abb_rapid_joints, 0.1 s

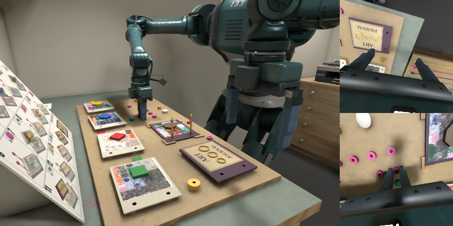R joints 91 23 -116 100 -94 65 -103, 423 -76 825, 1 0 -100, 0 100 0, 17. L joints 92 85 -94 116 -91 88 -149, 366 399 945, 0 0 -100, 0 100 0, 110. Torso joints 391. Base. Camera 664 649 1097, -42 -85 -32, -90 45 -1
T_ROB_R: MoveAbsJ [90.7,23.3,-115.6,99.7,-94.3,65.0,-102.9], vmax, fine, tool0;
T_ROB_R: g_MoveTo 17.3;
T_ROB_L: MoveAbsJ [91.7,84.7,-94.2,115.6,-90.9,87.6,-149.0], vmax, fine, tool0;
T_ROB_L: g_MoveTo 110.0;
Set_torso [391.0];
Set_base [0.0,0.0,0.0];

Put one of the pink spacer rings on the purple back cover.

T_ROB_R: MoveAbsJ [92.2,23.8,-114.7,100.9,-93.0,66.3,-102.8], vmax, fine, tool0;
T_ROB_R: g_MoveTo 11.4;
Set_base [-0.2,-0.1,0.0];
